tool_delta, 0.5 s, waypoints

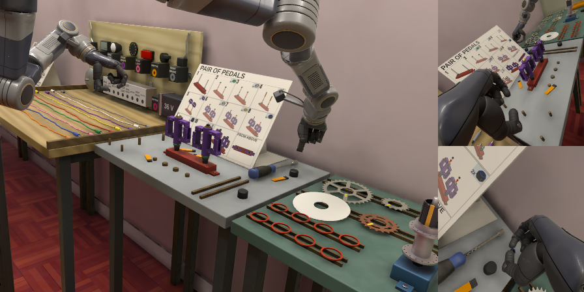R 271 316 1025, -6 99 11, 32 -8 94, 1, tips 18 34 106, 19 55 107, 6 45 63, -10 42 56, -22 42 51. L -318 213 1156, 28 94 -21, -96 28 -2, 14, tips 18 -27 106, 17 -67 108, 6 -44 74, -10 -40 66, -21 -39 60. Base. Camera 390, 3 30 95, 100 -9 0

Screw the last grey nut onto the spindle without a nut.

R604444417501498499499t500504498i501496498m500500500r500499500l501499501 L500499499471528485500i501500500m500500500r500500500l500500500 B500500500
